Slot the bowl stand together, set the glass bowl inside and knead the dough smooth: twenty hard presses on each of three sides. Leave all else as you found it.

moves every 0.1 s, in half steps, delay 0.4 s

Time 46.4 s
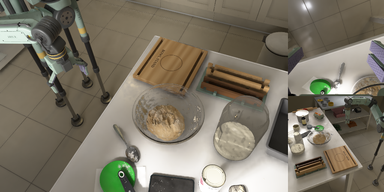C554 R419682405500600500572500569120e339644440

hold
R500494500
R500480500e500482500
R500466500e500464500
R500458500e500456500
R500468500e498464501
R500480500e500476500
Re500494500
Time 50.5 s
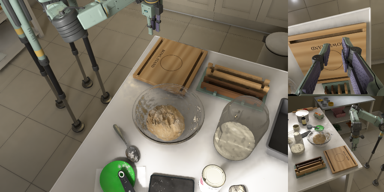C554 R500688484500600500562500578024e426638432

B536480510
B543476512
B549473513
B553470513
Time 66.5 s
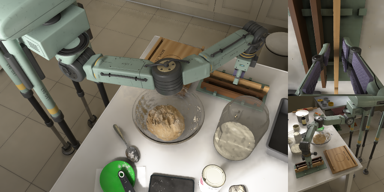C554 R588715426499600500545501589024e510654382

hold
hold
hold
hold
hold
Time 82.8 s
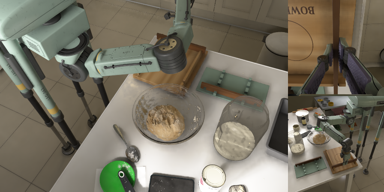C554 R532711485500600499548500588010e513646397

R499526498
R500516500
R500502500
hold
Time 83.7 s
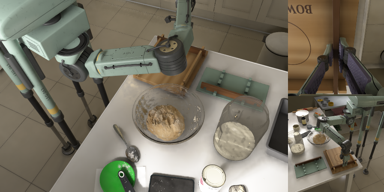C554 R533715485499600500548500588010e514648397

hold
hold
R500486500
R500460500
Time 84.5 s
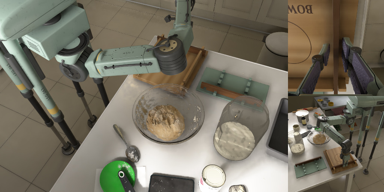C554 R533713485500600500548500588025e513647397

R497528497
R500522500
R499502496
R502474493
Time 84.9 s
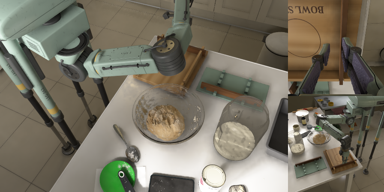C554 R531707481501600500548500588025e512643393

R513454473
R525454443500498500500
R535474419e474492439
R542492405e470498432
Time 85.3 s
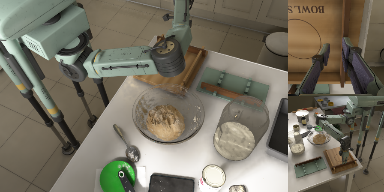C554 R531708481500600500548500588025e511644392

R542502405498498501500e471506435
R543504403e470508438
R543504401500498500500e469510440
R541504403500498500500e471512448
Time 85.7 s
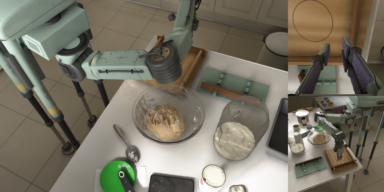C554 R537700467500600500547499588025e508641384

R544504405500498500500e470510452
R544504405
R538506412498498501500
R530510429
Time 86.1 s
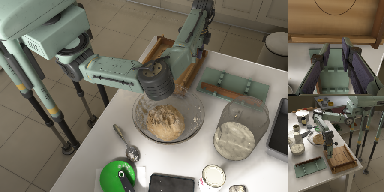C554 R546701446500600500546500589025e501643370

R522510452
R509504481
hold
hold
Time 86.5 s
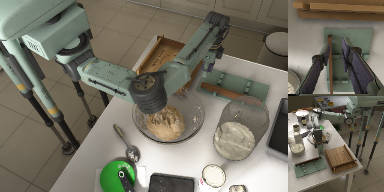C554 R555702426499600500544500590025e495646360

R522508490
R547514476e512508511
R565520467e520512519
R573522463e523516523
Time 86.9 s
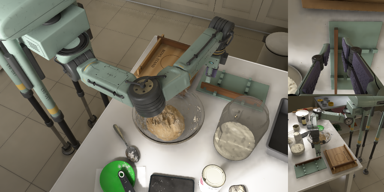C554 R557703422499600500544500590025e494648358

R569526464e523520523
R562528468e521522521
R542532480e515520515
R522538490
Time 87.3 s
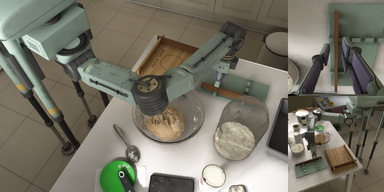C554 R568707417499600500544500590025e496650361

R510538497
R502534499
R500522500
hold
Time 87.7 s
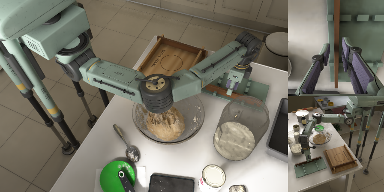C554 R579713411499600500544500590025e501654365

hold
R500500500500500500476
hold
hold
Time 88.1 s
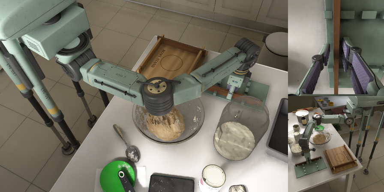C554 R580719411500600500544500590025e502658365

hold
hold
hold
hold
hold
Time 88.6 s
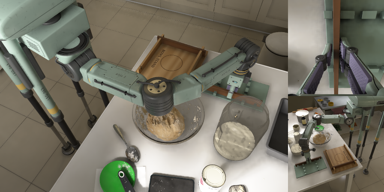C554 R580719411500600500544500590011e502658365

hold
hold
R500474500
R500446500
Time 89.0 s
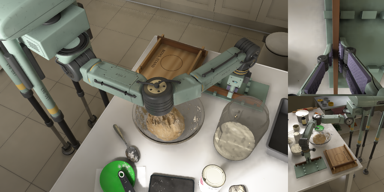C554 R580719411500600500544500590010e502658365

R500430500e495462505
R498424501e496454509
R490420503
R479420506
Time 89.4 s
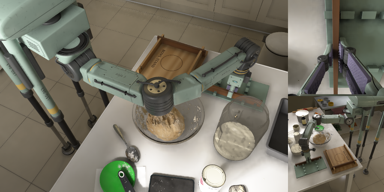C554 R580717411499600500544500590010e502657365

R463432508500504500500
R453448511
R469474507500502500500
hold
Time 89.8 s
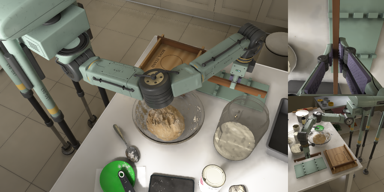C554 R579701411500600500544500590010e501649367

hold
hold
hold
hold
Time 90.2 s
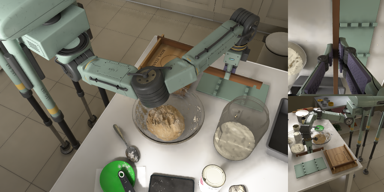C554 R571690413501600500546500589010e496643363

R500500500 B497499500
B488497500
B475493501
B462488502
B452485502
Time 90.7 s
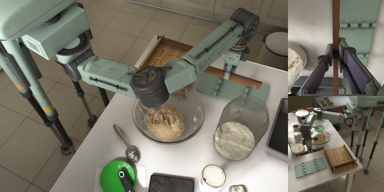C554 R571690413500600500546500589010e497643363

B446483502
B441482502
B441482502
B444483502
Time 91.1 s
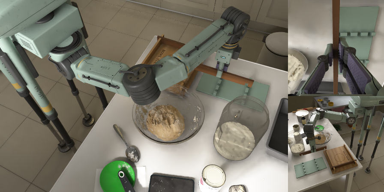C554 R562690417500600500546500589010e487643367

B450485502
B458487502
B468490501
B481494501
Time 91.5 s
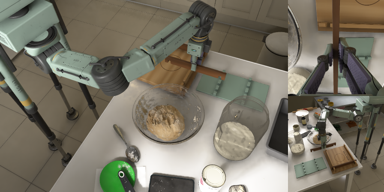C554 R537690427500600500545500589010e463643377

hold
hold
hold
hold
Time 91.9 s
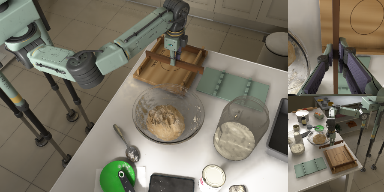C554 R518690434500600500545500589010e445643384

hold
hold
R473518506500502500500
R447538511500506500500
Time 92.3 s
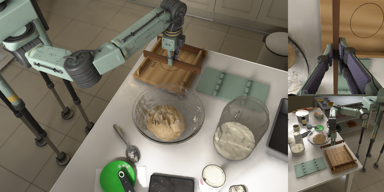C554 R518690435500600500545500589010e444643384

R449550510
R464550506
R482532503501502502500e492510488
R494510502e495498495
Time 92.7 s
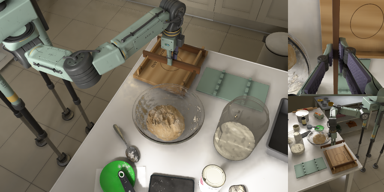C554 R515692435500600500545500589010e443644383

hold
R500500500
hold
hold
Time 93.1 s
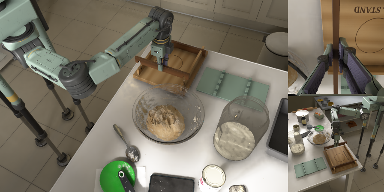C554 R507701437500600500548500588010e439648377

R502498499
R501500498
R501500498
hold
hold
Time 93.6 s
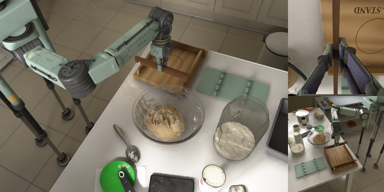C554 R507701437500600500548500588010e439647377

hold
R500510500500498500500
R502520501
R502522501
R500518500
R498516501
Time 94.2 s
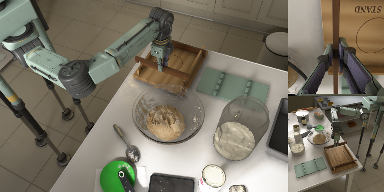C554 R507701437500600500548500588010e439647377

R500518500
R500520500
R496520501
R496520501
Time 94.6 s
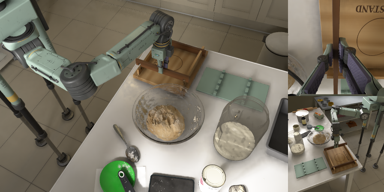C554 R507705437500600500547500588010e440650377

R498518501
R503512497
R507510496e501498502
R505512496
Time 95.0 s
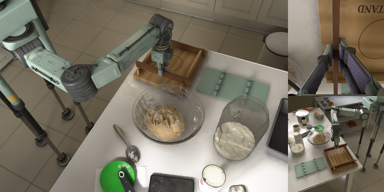C554 R507709437500600500547500588010e440652376

R501516498
R501524498
R501530498
hold
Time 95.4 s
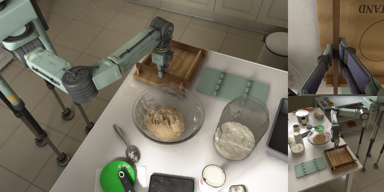C554 R507712437499600500547500588010e440653377

R501518498
hold
hold
R498510499
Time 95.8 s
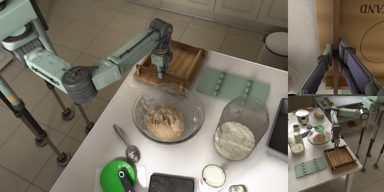C554 R507713437501600500547500588010e440654376

R494508502
R494506502
R496506501
R503506497
R510506493
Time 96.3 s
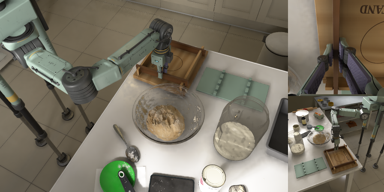C554 R507713437500600500547500588009e440654376

R512506492
hold
R501510498
R498516501
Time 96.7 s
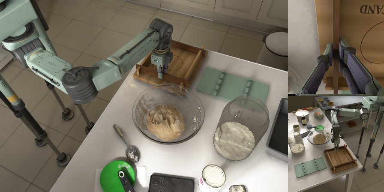C554 R507713437500600500547500588010e440654376

R496524501
R498530501
hold
R498528499
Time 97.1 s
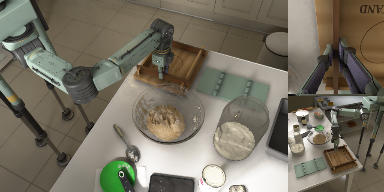C554 R508714437500600500547500588010e440654377

hold
hold
R494518502e500498500
R489502505
R489492505
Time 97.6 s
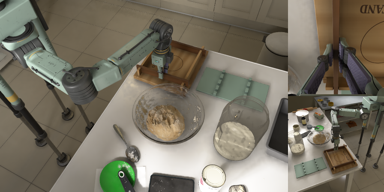C554 R508714437501600500547500588010e440654376

hold
R507496496
R514496492
hold
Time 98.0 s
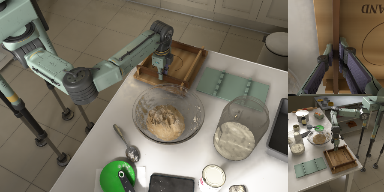C554 R507715437500600500547500588010e440654376

R507502496
R500504500
R496508501
R496516501
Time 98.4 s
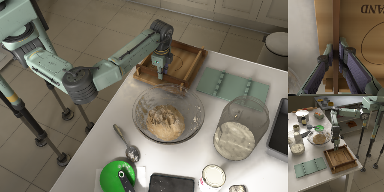C554 R507714437499600500547500588009e440654376

R499518502
hold
R498514501
hold
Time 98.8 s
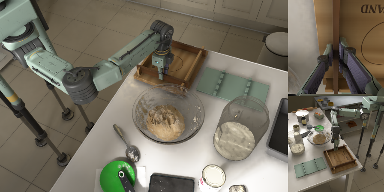C554 R508715437501600500547500588009e440654376

hold
R500508500
R502504499500500500515
hold
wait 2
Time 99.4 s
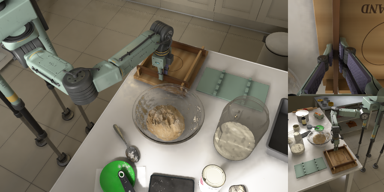C554 R508716436500600500547500588009e440655376

R500494500
R500470500
R501448502e500468508
R506452515
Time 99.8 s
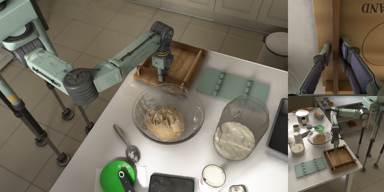C554 R508716436500600500547500588025e440655376

R513472525
R512504520
R507524509
R501526502
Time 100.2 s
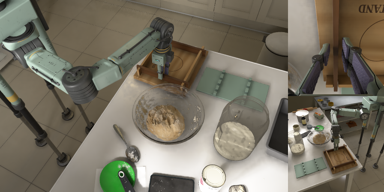C554 R508710437500600500547500588025e440652377

R501514502
R502490508
R510464520
R526462549e530480546
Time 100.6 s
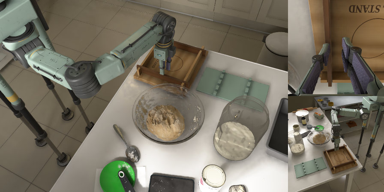C554 R510709440500600500547500588025e443651380

R540482574e547488570
R547498586e550500580
R548500588e550504588
R549500592e546506595
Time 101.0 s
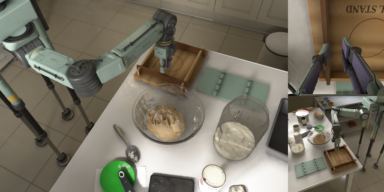C554 R511706442500600500547500588025e444650382

R548502588e537506594
R545506587e531508595
R540510574e525510589
R526528547
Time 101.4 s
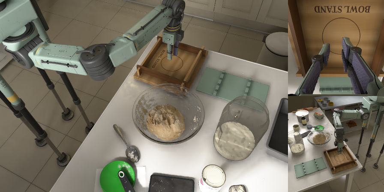C554 R520703460500600500547500588025e454649399

R512544520
R504538501
hold
R498490494
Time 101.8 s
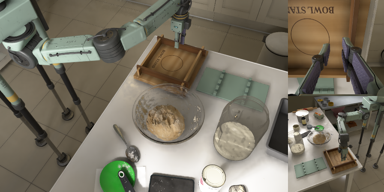C554 R530704478499600500547500588025e461651420

R494462487499500502507
R479444464502506499500e483464455
R464446438503514495500
R454464417503518495500
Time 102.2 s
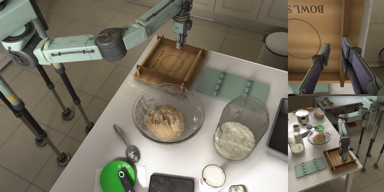C554 R531709481501600501547499588024e462654422

R450476412505520495500
R448482411505522495500e445482393
R445482408505522496500e435482396
R447482409507520496500e432486405
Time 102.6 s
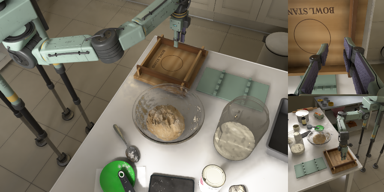C554 R527699473502600501551498586031e459648412

R447482409505520496500
R448482411505522495500
R448484411505522495500e418496423
R447484409505522496500e413496429
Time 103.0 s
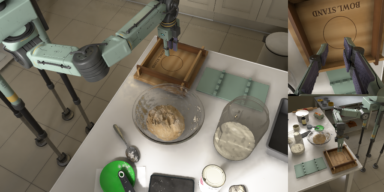C554 R516695454507600504564492577031e447645389

R447482407505522496500e409498434
R447482409505520496500e409504443
R447482409505520496500e407506449
R448482411505520495500e405506456
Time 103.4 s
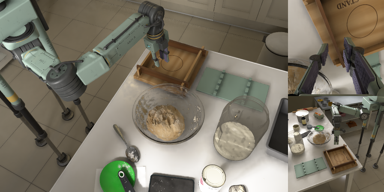C554 R505691435513599507574486565031e431643370

R448484411505520495500e404508463
R448484411505520496500e406512468
R451484414505520496500e411510478
R458486425503518497500
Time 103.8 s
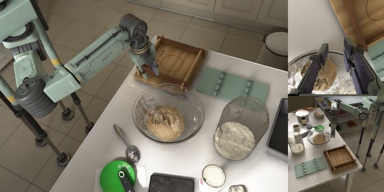C554 R493687415518598509583480552031e410644357

R467488443503514497500
R483494469
hold
R500500500
